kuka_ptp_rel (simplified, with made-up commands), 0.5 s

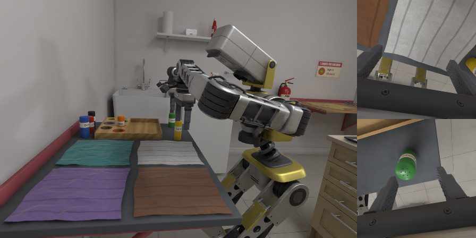R joints 71 104 -53 116 104 -105 24, 269 -458 119, -2 2 -100, -14 -99 -1, 66. L joints 102 12 -76 102 -75 103 -87, 342 -17 149, 0 0 -100, 0 -100 0, 110. Torso joints 268. Base. Camera 581 743 363, -27 -93 -25, -96 27 6

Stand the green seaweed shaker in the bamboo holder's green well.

R: PTP_REL {A1 9.29, A2 -2.35, A3 -7.28, A4 3.40, A5 -1.52, A6 -1.17, A7 0.98}
L: PTP_REL {A1 -0.08, A2 0.02, A3 -0.07, A4 0.05, A5 -0.08, A6 -0.07, A7 0.00}
